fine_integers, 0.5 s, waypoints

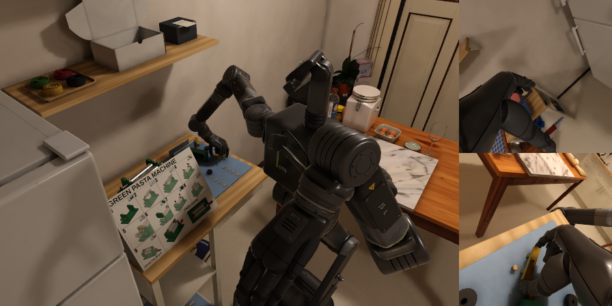R -66 -584 35, 0 0 -100, -64 77 0, 42, tips 15 8 125, 15 86 126, 6 44 72, -10 40 64, -21 39 58. L 513 322 622, 0 0 -100, -100 0 0, 96, tips 15 12 123, 21 -106 124, 4 -106 125, -13 -107 122, -28 -104 102. Base. Camera 746 514 1090, -50 -62 -61, -77 63 -2
-6643,-58380,3547,10650,-29526,-53,4214,1501,758,12465,1507,8558,12564,593,4388,7225,-964,4028,6432,-2150,3915,5821,51283,32167,62241,-22199,22206,54,9600,1503,1201,12308,2109,-10565,12424,399,-10619,12530,-1254,-10691,12154,-2814,-10436,10222,0,0,0

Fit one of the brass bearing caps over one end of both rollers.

-6600,-58430,4872,10648,-29526,-52,2636,1701,3158,12165,1707,6158,12264,595,4393,6640,-957,4021,5872,-2032,4013,5451,51285,32172,62238,-22198,22206,47,9600,1502,1201,12308,2109,-10565,12424,399,-10619,12530,-1254,-10691,12154,-2814,-10436,10222,9,9,0
